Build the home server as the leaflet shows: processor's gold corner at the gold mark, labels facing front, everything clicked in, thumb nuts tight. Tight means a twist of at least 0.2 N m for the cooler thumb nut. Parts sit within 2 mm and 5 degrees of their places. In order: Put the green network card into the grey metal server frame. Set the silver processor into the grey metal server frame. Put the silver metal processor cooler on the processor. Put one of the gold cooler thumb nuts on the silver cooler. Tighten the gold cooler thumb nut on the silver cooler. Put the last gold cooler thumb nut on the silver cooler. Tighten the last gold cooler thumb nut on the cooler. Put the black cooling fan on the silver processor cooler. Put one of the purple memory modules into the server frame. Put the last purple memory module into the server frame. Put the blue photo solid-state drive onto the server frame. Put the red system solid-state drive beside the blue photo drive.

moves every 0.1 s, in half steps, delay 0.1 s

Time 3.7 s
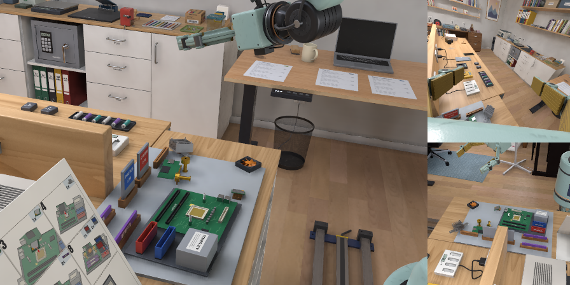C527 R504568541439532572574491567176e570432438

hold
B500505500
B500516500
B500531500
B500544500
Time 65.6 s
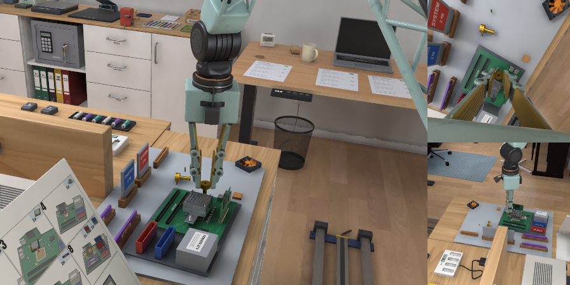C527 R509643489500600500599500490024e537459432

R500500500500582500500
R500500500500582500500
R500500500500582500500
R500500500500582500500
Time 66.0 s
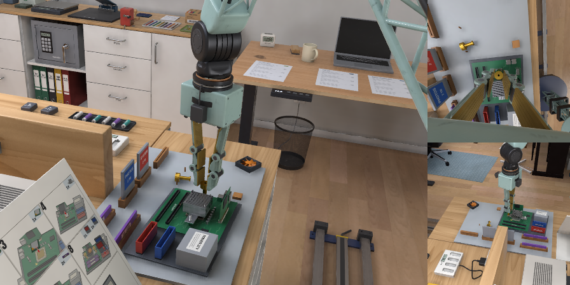C527 R509643489500600500576500435024e537459432

R500500500500582500500
R500500500500582500500
R500500500500582500500
R500500500500582500500
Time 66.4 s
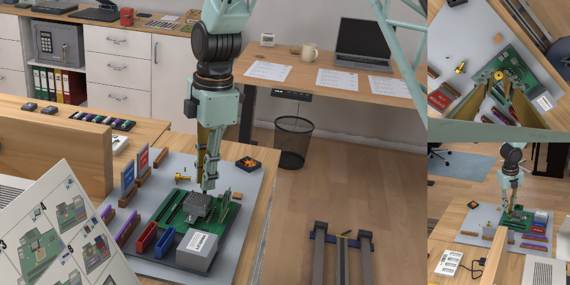C527 R509643489500600500525500403024e537459432

R500500500500582500500
R500500500500584500500
R500500500500582500500
R500500500500582500500
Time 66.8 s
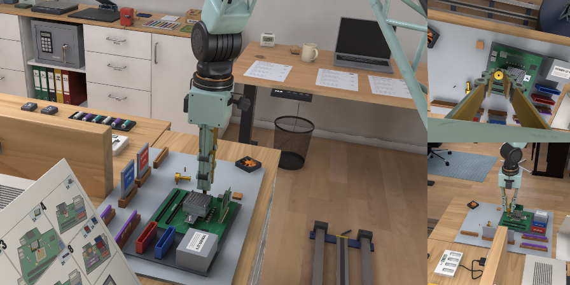C527 R509643489500600500465500406024e537459432

R500500500500582500500
R500500500500582500500
R500500500500582500500
R500500500500582500500
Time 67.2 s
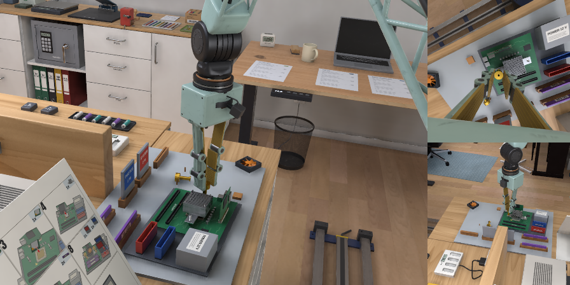C527 R509643489500600500418500443024e537459432

R500500500500582500500
R500500500500582500500
R500500500500582500500
R500500500500582500500
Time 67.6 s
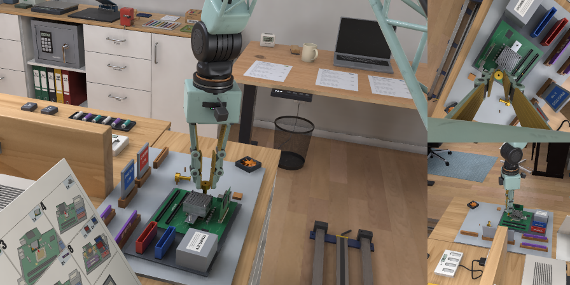C527 R509643489500600500400500500024e537459432

R500500500500584500500
R500500500500582500500
R500500500500582500500
R500500500500582500500
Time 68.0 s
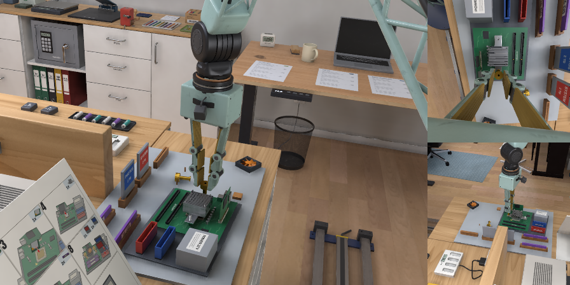C527 R509643489500600500418500558024e537459432

R500500500500582500500
R500500500500582500500
R500500500500582500500
R500500500500582500500
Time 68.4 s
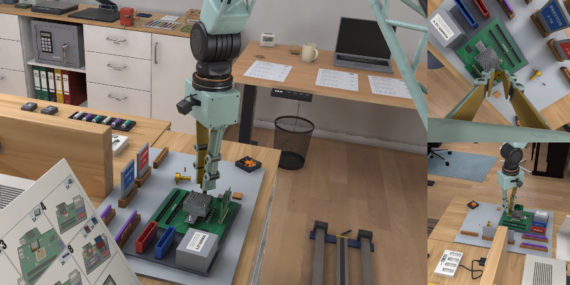C527 R509643489500600500466500594024e537459432

R500500500500582500500
R500500500501582502500
R500500500501582502500
R500500500500582500500
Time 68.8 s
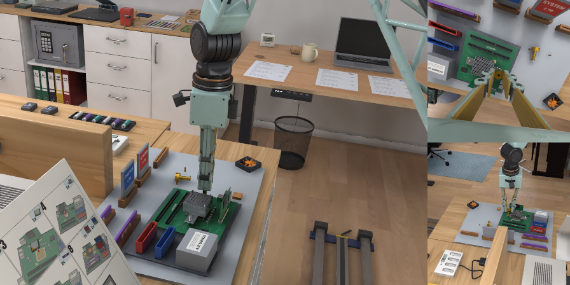C527 R509643489500600500526500597024e537459432

R500500500500582500500
R500500500500582500500
R500500500501578502500
R500500500498550501500
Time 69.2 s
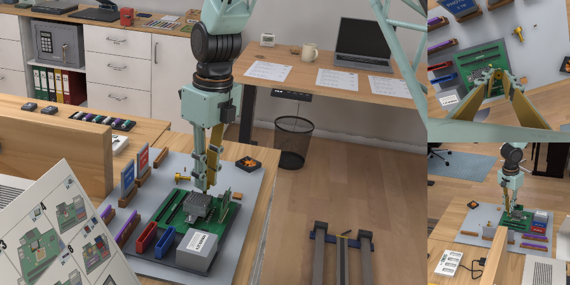C527 R509643489500600500576500565024e537459432

hold
hold
hold
R500500500500500500510
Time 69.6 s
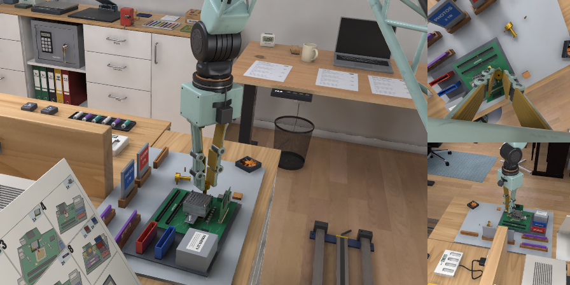C527 R509643489500600500580500559024e537459432

R500500500500500500507
hold
hold
R500500500500482500500
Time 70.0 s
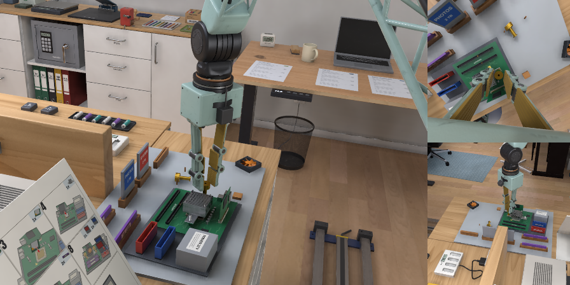C527 R509643489500600500581500559031e537459432

R500500500500450500500
R500500500500426500500
R500500500500418500500
R500500500500416500500
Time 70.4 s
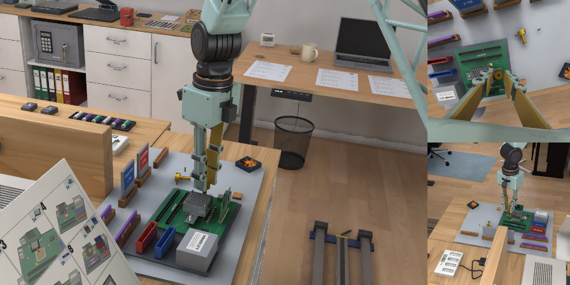C527 R509643489500600500545500589031e537459432

R500500500500416500500
R500500500500418500500
R500500500500418500500
R500500500500418500500
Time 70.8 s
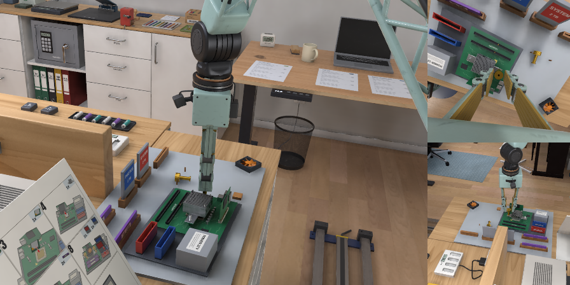C527 R509643489500600500485500599031e537459432

R500500500500418500500
R500500500500418500500
R500500500500418500500
R500500500500418500500
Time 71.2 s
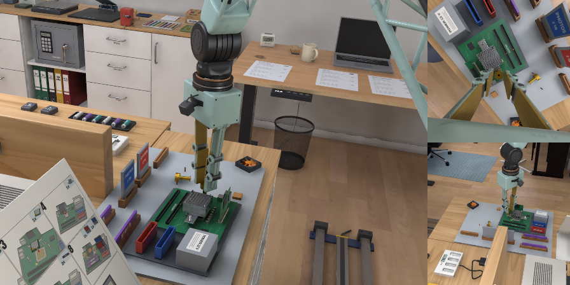C527 R509643489500600500431500573031e537459432

R500500500500418500500
R500500500500418500500
R500500500500418500500
R500500500500418500500
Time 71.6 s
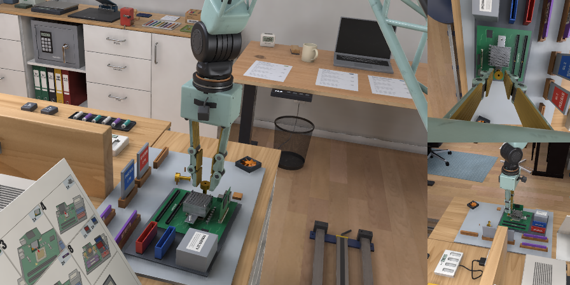C527 R509643489500600500402500520031e537459432

R500500500500418500500
R500500500500418500500
R500500500500418500500
R500500500500418500500
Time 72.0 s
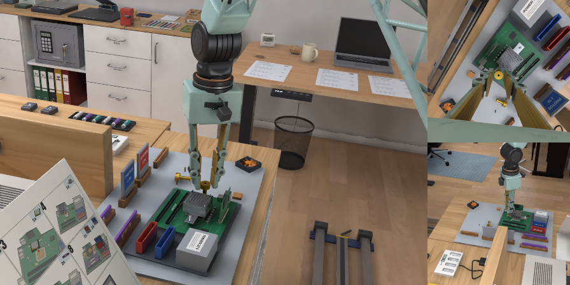C527 R509643489500600500408500461031e537459432

R500500500500418500500
R500500500500418500500
R500500500500418500500
R500500500500418500500
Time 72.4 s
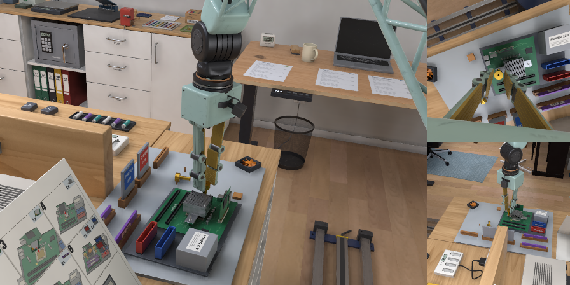C527 R509643489500600500447500415031e537459432

R500500500500418500500
R500500500500418500500
R500500500500418500500
R500500500500418500500
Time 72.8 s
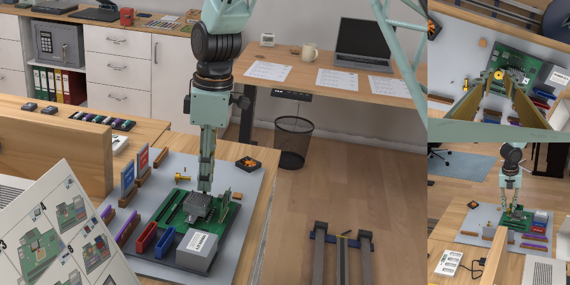C527 R509643489500600500505500400031e537459432

R500500500500418500500
R500500500500418500500
R500500500500418500500
R500500500500418500500
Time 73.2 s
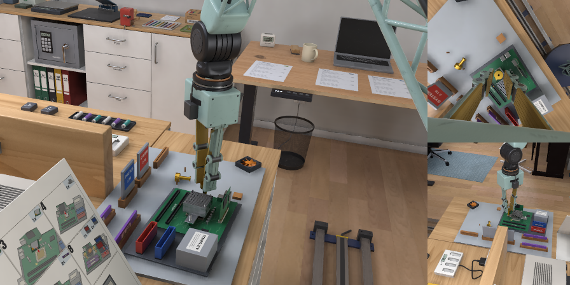C527 R509643489500600500561500421031e537459432

R500500500500418500500
R500500500501418502500
R500500500501418502500
R500500500500418500500
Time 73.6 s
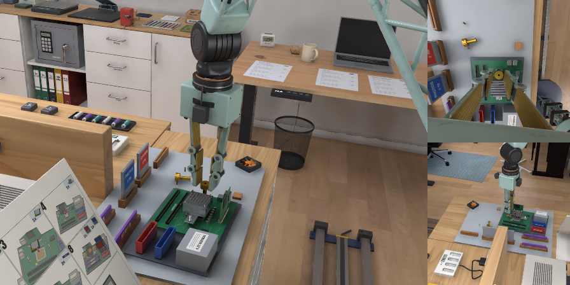C527 R509643489500600500596500470031e537459432

R500500500500418500500
R500500500500418500500
R501500502500438500500
R500500500500470500500
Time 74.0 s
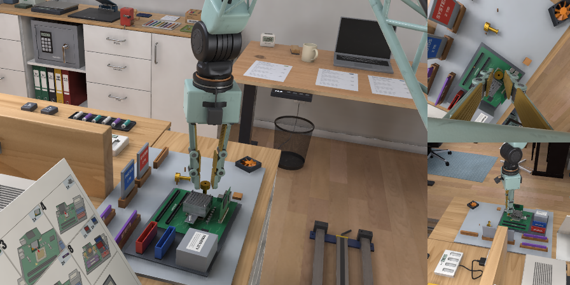C527 R508643489500600500597500526031e537459432

R500500500500492500500
hold
R500500500500502500469
hold
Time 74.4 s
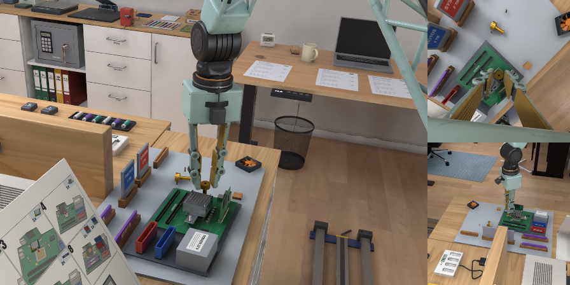C527 R508643489500600500596500529031e537459432

hold
hold
hold
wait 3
R500500500500534500500
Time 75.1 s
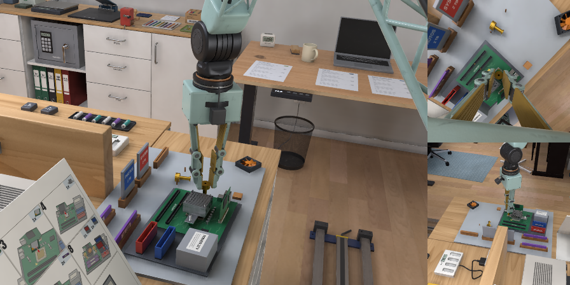C527 R509643489500600500596500529023e537459432

R500500500500568500500
R500500500500582500500
R500500500500582500500
R500500500500582500500
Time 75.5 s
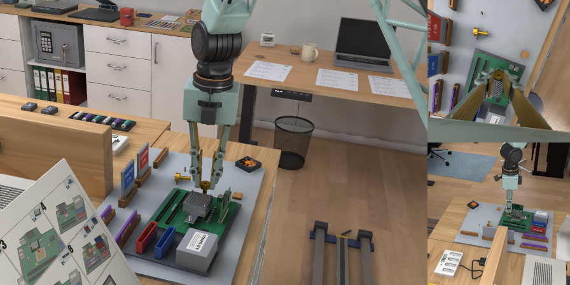C527 R509643489500600500597500475023e537459432

R500500500500582500500
R500500500500582500500
R500500500500582500500
R500500500500582500500
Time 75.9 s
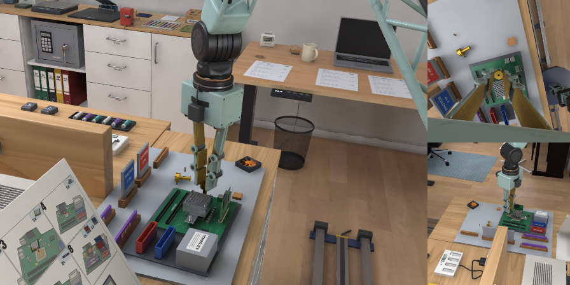C527 R509643489500600500565500424023e537459432

R500500500500582500500
R500500500500582500500
R500500500500582500500
R500500500500582500500
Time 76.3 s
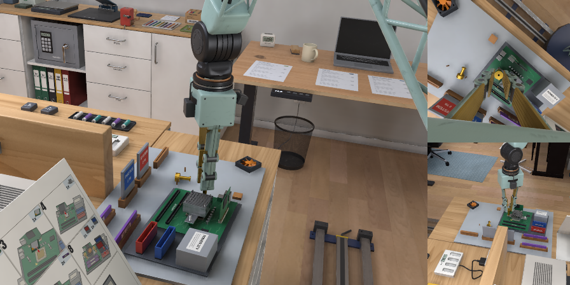C527 R509643489500600500510500400023e537459432

R500500500500582500500
R500500500500582500500
R500500500500582500500
R500500500500582500500
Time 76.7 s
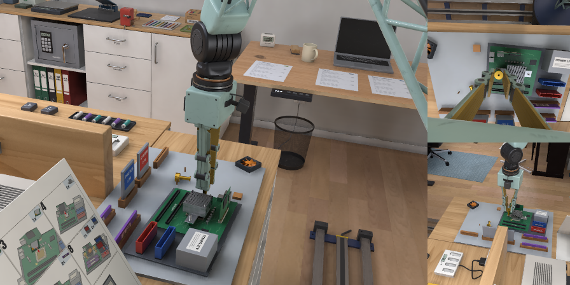C527 R509643489500600500451500413023e537459432

R500500500500582500500
R500500500500582500500
R500500500500582500500
R500500500500582500500
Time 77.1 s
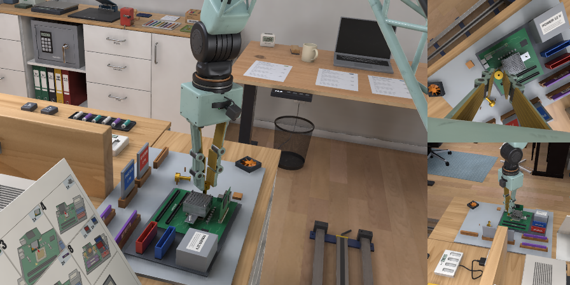C527 R509643489500600500410500456023e537459432

R500500500500582500500
R500500500500582500500
R500500500500582500500
R500500500500582500500
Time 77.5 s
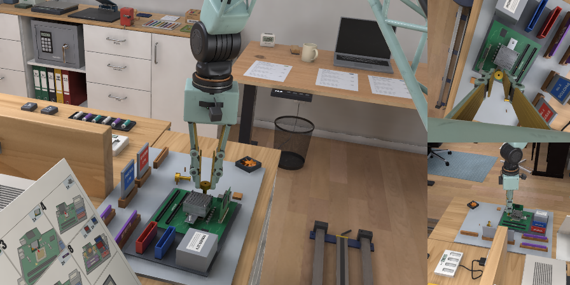C527 R509643489500600500401500515023e537459432

R500500500500582500500
R500500500500582500500
R500500500500582500500
R500500500500582500500
